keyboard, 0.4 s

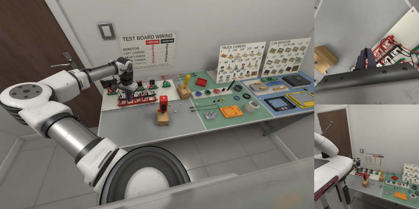R -179 526 454, -7 99 -15, -92 0 40, 8. Base. Head -11 52. Camera 654, 0 79 61, 100 0 0

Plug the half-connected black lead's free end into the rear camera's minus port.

> d16 r16 w60 i18 q18 l4 x8
